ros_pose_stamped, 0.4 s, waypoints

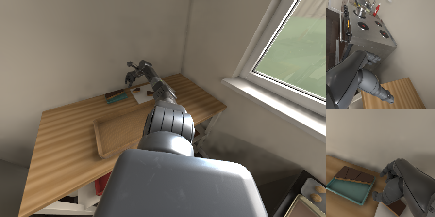R 379 -772 79, 40 36 -84, 67 -74 0, 29, tips 15 17 124, 15 77 125, 6 44 74, -10 40 66, -21 40 59. L 440 32 301, 46 -81 -36, -84 -53 12, 96, tips 15 12 123, 21 -106 124, 4 -106 125, -13 -107 122, -28 -104 102. Base. Head -82 45. Camera 14 -84 558, 8 -70 -71, -99 -14 3
right_pose: {position: {x: 0.3789, y: -0.7719, z: 0.0795}, orientation: {x: -0.895, y: -0.345, z: -0.263, w: 0.102}}
right_gripper: {position: 0.0287}
right_thumb: {thumb_x: 0.0148, thumb_y: 0.0168, thumb_z: 0.1243}
right_index: {index_x: 0.0146, index_y: 0.0772, index_z: 0.1252}
right_middle: {middle_x: 0.0063, middle_y: 0.0437, middle_z: 0.0742}
right_ring: {ring_x: -0.0098, ring_y: 0.0400, ring_z: 0.0658}
right_little: {little_x: -0.0212, little_y: 0.0396, little_z: 0.0593}
left_pose: {position: {x: 0.4404, y: 0.0317, z: 0.3014}, orientation: {x: 0.737, y: -0.370, z: 0.469, w: 0.316}}
left_gripper: {position: 0.0960}
left_thumb: {thumb_x: 0.0150, thumb_y: 0.0120, thumb_z: 0.1231}
left_index: {index_x: 0.0211, index_y: -0.1056, index_z: 0.1242}
left_middle: {middle_x: 0.0040, middle_y: -0.1062, middle_z: 0.1253}
left_ring: {ring_x: -0.0126, ring_y: -0.1069, ring_z: 0.1215}
left_little: {little_x: -0.0282, little_y: -0.1044, little_z: 0.1022}
base: {forward: 0.0000, left: 0.0000, turn_left: 0.000}
head: {pan: -1.432, tilt: 0.784}

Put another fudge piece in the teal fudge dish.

right_pose: {position: {x: 0.3169, y: -0.7907, z: 0.0695}, orientation: {x: -0.885, y: -0.368, z: -0.262, w: 0.108}}
right_gripper: {position: 0.0286}
right_thumb: {thumb_x: 0.0149, thumb_y: 0.0166, thumb_z: 0.1243}
right_index: {index_x: 0.0146, index_y: 0.0773, index_z: 0.1252}
right_middle: {middle_x: 0.0063, middle_y: 0.0438, middle_z: 0.0743}
right_ring: {ring_x: -0.0098, ring_y: 0.0398, ring_z: 0.0657}
right_little: {little_x: -0.0208, little_y: 0.0396, little_z: 0.0592}
left_pose: {position: {x: 0.4407, y: 0.0316, z: 0.3014}, orientation: {x: 0.737, y: -0.369, z: 0.469, w: 0.317}}
base: {forward: 0.0000, left: -0.0001, turn_left: 0.000}
